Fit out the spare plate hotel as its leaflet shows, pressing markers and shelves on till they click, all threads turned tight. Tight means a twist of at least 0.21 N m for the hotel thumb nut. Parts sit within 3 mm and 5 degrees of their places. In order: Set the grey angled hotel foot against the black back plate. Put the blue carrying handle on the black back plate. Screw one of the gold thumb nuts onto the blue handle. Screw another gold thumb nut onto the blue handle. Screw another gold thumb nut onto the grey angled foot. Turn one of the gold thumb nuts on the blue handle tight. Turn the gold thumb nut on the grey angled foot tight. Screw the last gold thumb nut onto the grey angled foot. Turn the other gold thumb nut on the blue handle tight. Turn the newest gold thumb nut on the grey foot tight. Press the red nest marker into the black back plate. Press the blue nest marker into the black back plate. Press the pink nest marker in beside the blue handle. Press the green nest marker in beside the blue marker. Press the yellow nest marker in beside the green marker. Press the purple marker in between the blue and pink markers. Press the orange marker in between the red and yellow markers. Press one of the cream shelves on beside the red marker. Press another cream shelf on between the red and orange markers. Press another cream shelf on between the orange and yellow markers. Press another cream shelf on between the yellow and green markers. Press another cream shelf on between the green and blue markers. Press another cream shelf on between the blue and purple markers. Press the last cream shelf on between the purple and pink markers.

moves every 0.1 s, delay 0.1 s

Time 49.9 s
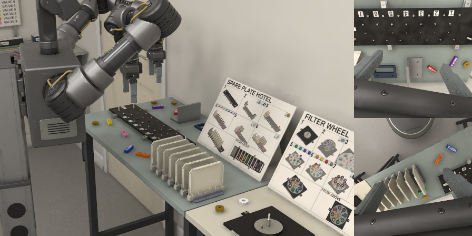C521 R459657710500600500469500595110e489574656 L477675822500600500469500595110e418591837

hold
R500498500 L500498500
R500492500e500492500 L500492500e500493500
R500485500e500484500 L500484500e500484500
R499478499e500478500 L500477500e500478500
R499473499e499475498 L499473499e499475499
R500472499e498475498 L499473499e499475499
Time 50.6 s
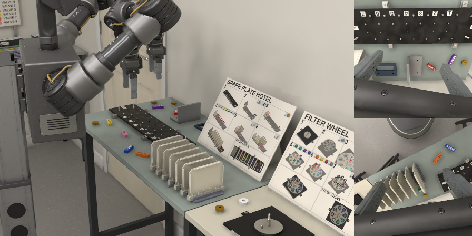C521 R459652710500600500469500595110e489569656 L477670823500600500469500595110e418585837

R500475500e499476499 L500475500e500476500
R500477500e500478500 L500477500e500478500
R500478501e500478500 L500477500e500478500
R500479500e500479500 L500479500e500478500
R500479500e500479500 L500479500e500478500
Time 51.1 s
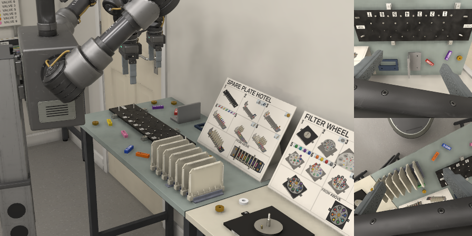C521 R459638710500600500469500595110e489555655 L477656823500600500469500595110e418571836

R500479500e500479500 L500479499e500479500
R500480500e501479501 L500480499e500480501
R500482500e502480502 L500482500e501480501
R500486500e503483503 L500486500e501483502
Le501490501
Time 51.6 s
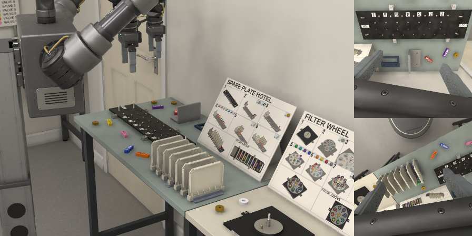C521 R459628710500600500469500595110e489545656 L477646822500600500469500595110e418561837

L500498500
R500500499
hold
hold
hold
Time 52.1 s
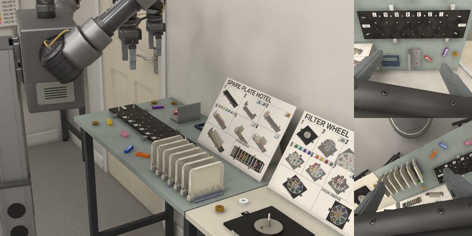C521 R459627710500600500469500595110e490544656 L477645822500600500469500595110e418560837

L504509502500499500460
L510520504500498500460
L517533507500497500460
L523541508500496500460
L526548510500495500460e528537499
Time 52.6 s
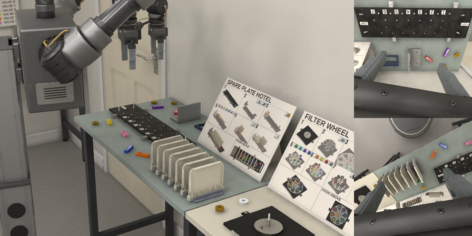C521 R459627710500600500469500595110e489544656 L481654824500600500466500594083e425567837

L528551510500494500460e528541498
L528552510500493499500e528544496
L528552510501492499500e528543492
L528552511501492499500e528547489
L528551510501493499500e527546485
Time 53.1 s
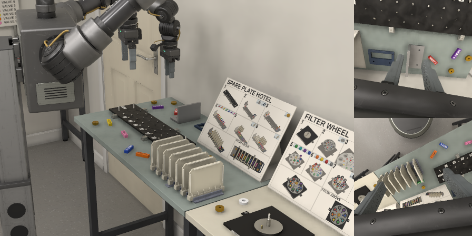C521 R459627710500600500469500595110e489544656 L495680830499600500455500589036e440589833

L527550509500494499500
L525546509500495499500
L520537508500496499500
L515527505501497499500
L509515503
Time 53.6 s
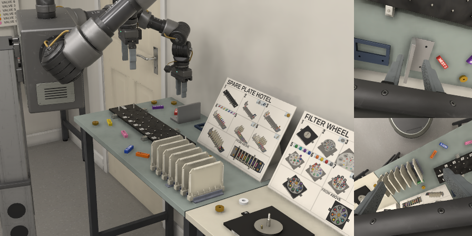C521 R460627710500600500469500595110e489544656 L506701834499600499448500585036e450605825

hold
hold
hold
L500509500
L500520501
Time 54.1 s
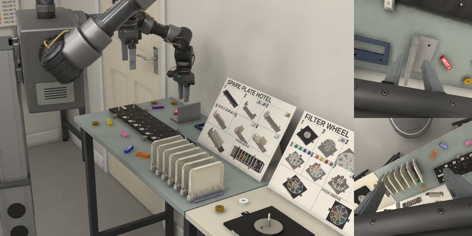C521 R459627710500600500469500595110e489544656 L508705835500600500447500585036e453610822

L499527500
L500526500
L500522500500500500500
L500516500500501500464
L500509500
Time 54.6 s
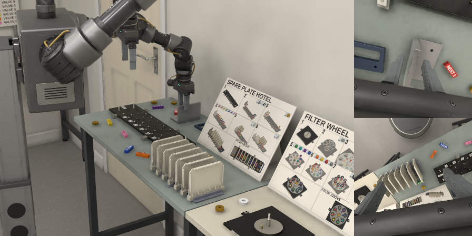C521 R459627710500600500469500595110e489544656 L508717835500600500447500585036e455619817

L500504500500500500500
L500501500
hold
hold
hold
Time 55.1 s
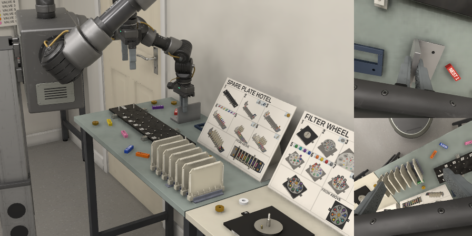C521 R459627710500600500469500595110e489544656 L508718835500600500447500585010e455621817

hold
L496489502500502500500
L490478506500506500500
L477469517500521499500
L463469525500537499500
L454473531500549500500e457472545
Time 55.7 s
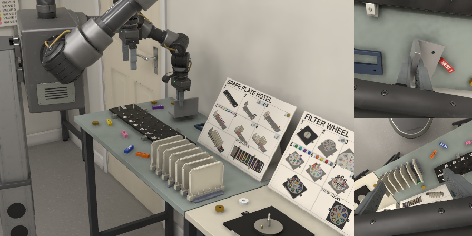C521 R460627710500600500469500595110e489544656 L502711839500600500465500594010e450613825

L453478531500554500500e455482540
L455482531501557500500e456484535
L458484529501558500500e458486529
L460483527501559500500e460488524
L460484526500558500500e459495522
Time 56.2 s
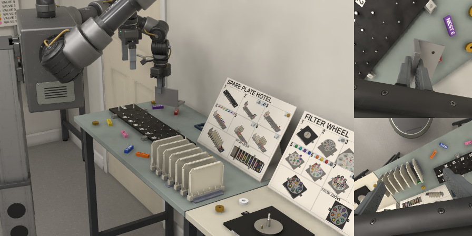C521 R460627710500600500469500595110e489544656 L478701855500600500565500576010e424602846

L460483526500558500500e459493520
L459486527500557500500e459493518
L461485527500557499500e460491515
L459485528500558499500e459492513
L457487529500558499500e456496512
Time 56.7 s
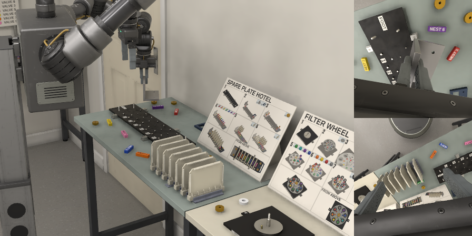C521 R459627710500600500469500595110e490544656 L459695868499600500600501496010e408599853

L455491530500557499500
R499499499 L459509526500553500500
L467527521500547500500e480519504
L481534512500531500500e490523503
L493528505499515500500
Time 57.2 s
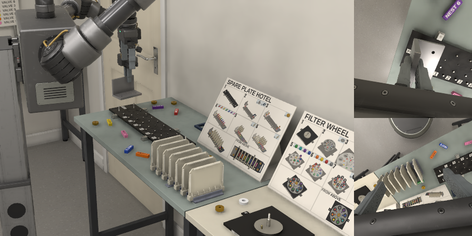C521 R459627710500600500469500595110e489544656 L439701881500600501556501417010e390604857

L501516500
L500507498
L500501498
L499499498500500500500
hold
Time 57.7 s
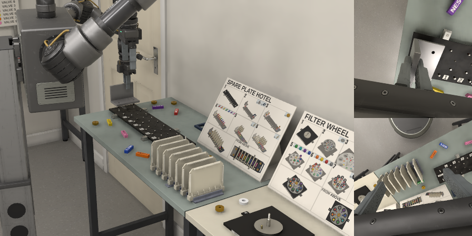C521 R459627710500600500469500595110e489544656 L439706881500600500553500415010e391606857

hold
hold
hold
hold
hold
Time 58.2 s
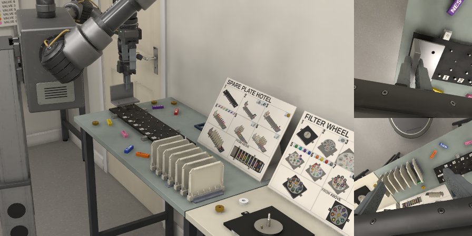C521 R459627710500600500469500595110e489544656 L439706881500600500553500415010e391606857

hold
L499497498
hold
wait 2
L500499499
L500502499499500501500
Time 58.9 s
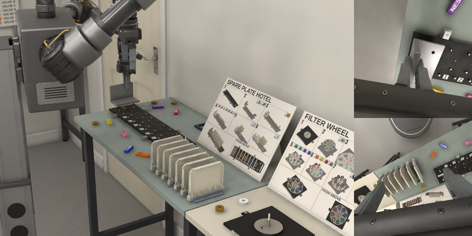C521 R459627710500600500469500595110e489544656 L439706881500600500553500415010e391606857

L500505498
L500508498
L500509499
L500511499
L500509499
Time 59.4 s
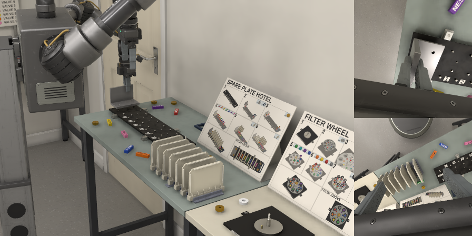C521 R459627710500600500469500595110e489544656 L439710881500600500553500415010e393608857

L500507499
L500504498
L500502499
hold
L499499499
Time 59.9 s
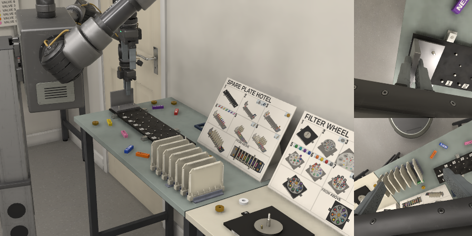C521 R459627710500600500469500595110e489544656 L439714881499600500553500415010e394610857

hold
hold
L500499499500500500526
hold
hold
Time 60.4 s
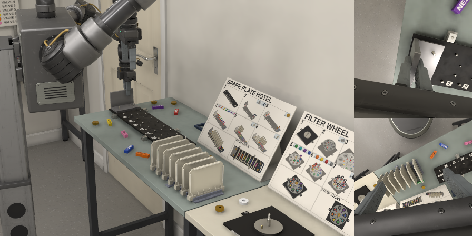C521 R459627710500600500469500595110e489544656 L439714881500600500553500415010e394610857

hold
hold
hold
hold
hold
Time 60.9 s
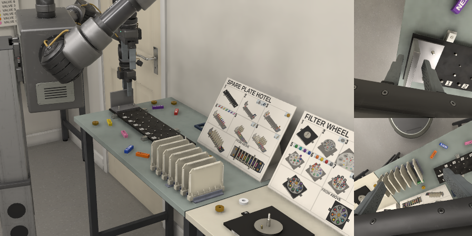C521 R459627710500600500469500595110e489544656 L439714880500600500553500415036e394610857

L499495500
L499485500
L500472500
L500461499
L500459499
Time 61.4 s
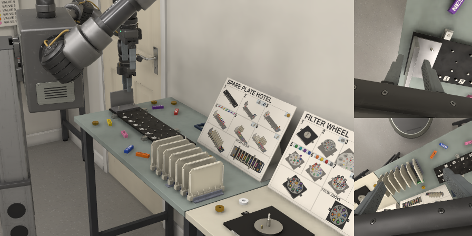C521 R459627710500600500469500595110e489544656 L439705881500600500553500415036e391606857

L500465499
L500477500
L500489500500500500500
hold
hold
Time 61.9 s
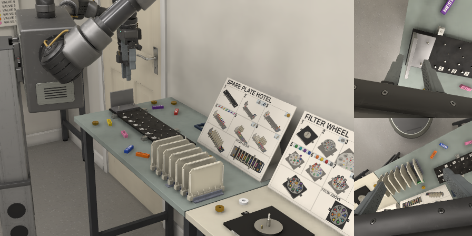C521 R459627710500600500469500595110e489544656 L439694880500600500553500415036e387602858

hold
hold
hold
L501500500
hold
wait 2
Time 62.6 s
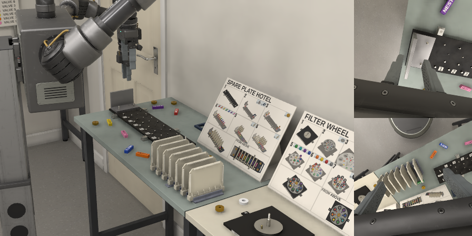C521 R459627710500600500469500595110e489544656 L439694880500600500553500415036e388602858

hold
B500500503
L500500500 B500500509
B500500517
B500500524
L498500501 B500500531
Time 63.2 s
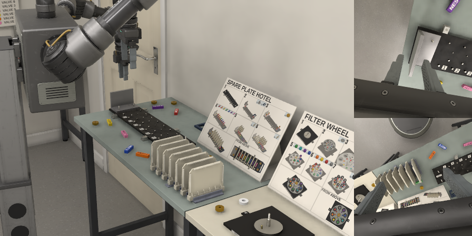C521 R459627713500600500465500594110e491544660 L432694883500600500556500417036e381602858

R499500501 L498500501 B500500538
B500500544
L499500500 B500500550
B500500555
B500500561
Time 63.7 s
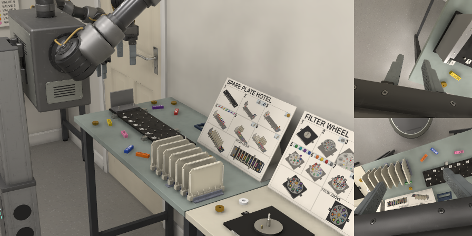C521 R455627724500600500452500588110e495544674 L404694888500600500567500426036e361602856

L499499500 B500500566
B500500570
B500500574
L499500499 B500500578
B500500581
